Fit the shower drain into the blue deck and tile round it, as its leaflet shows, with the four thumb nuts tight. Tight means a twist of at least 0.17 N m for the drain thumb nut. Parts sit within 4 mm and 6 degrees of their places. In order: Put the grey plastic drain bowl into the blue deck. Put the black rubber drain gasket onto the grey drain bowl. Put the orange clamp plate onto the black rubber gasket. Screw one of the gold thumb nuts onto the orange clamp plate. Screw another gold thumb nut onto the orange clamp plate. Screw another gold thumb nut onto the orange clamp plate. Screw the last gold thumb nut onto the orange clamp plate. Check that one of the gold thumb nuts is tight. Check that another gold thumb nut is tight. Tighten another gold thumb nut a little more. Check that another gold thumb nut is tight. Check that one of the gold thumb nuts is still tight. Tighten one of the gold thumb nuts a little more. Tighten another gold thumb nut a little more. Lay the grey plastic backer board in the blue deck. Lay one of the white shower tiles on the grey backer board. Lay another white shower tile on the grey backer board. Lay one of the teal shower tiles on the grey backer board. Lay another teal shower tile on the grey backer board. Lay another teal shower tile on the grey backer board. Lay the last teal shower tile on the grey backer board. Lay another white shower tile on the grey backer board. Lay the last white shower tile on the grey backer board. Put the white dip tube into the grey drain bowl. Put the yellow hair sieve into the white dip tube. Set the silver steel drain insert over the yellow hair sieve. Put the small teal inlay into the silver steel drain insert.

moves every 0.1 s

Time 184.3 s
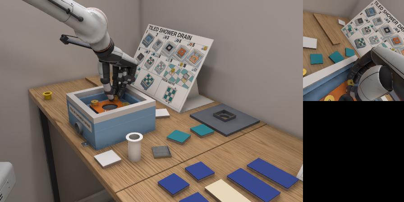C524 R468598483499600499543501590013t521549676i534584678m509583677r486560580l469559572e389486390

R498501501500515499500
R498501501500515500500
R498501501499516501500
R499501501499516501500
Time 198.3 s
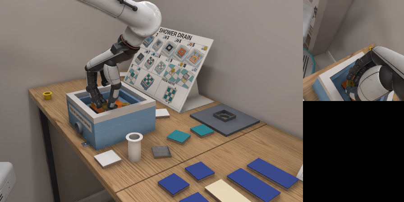C524 R464593455500600500413500549014t522546676i534581678m509582678r486561580l469560572e410492399

R499501501
R499502501
R498503501500500501500
R498503501
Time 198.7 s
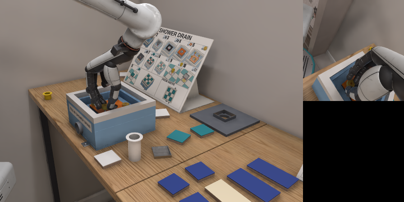C524 R464595456499600499413499549014t522546676i534581678m509582678r486561580l469560572e411493399

R498502501
R498501501
R498501501
R499502501
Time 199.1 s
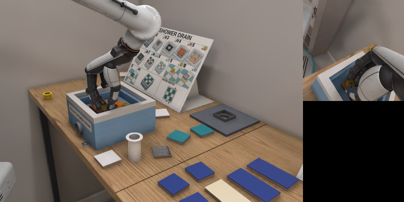C524 R463596457499600499413499549014t522546676i534581678m509582678r486561580l469560572e411493399

hold
R499502500
R499502499
R499503499
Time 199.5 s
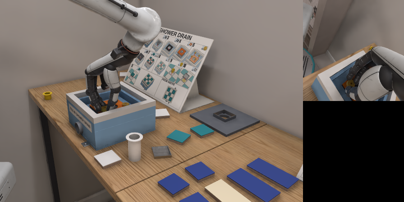C524 R463597457499600499413499549014t522546676i534581678m509582678r486561580l469560572e411493400

R500503499
R500503499
R499502499
R499500499t500510497
